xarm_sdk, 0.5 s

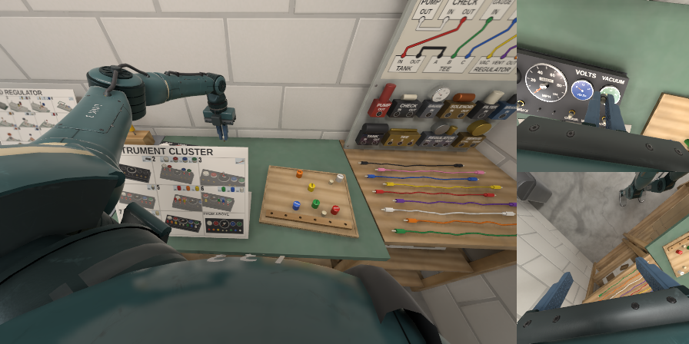R 314 -475 445, 0 0 -100, 0 100 0, 110. L 547 480 139, 0 -1 -100, 35 -94 1, 10. Base. Head 31 47. Camera 98 41 579, 58 35 -73, 52 -86 0
right.set_servo_cartesian([313.5, -475.0, 445.3, -180.0, 0.1, 180.0])
right.set_gripper_position(850)
left.set_servo_cartesian([546.9, 479.9, 139.1, 179.7, 0.4, 20.2])
left.set_gripper_position(81)
base.move(0.0, 0.0, 0.0)
head.move(31.0, 47.1)

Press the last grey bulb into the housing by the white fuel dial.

right.set_servo_cartesian([313.5, -474.9, 445.4, -179.9, 0.1, 180.0])
left.set_servo_cartesian([496.3, 596.4, 134.9, 180.1, 0.0, 41.8])
left.set_gripper_position(3)
head.move(30.9, 47.0)
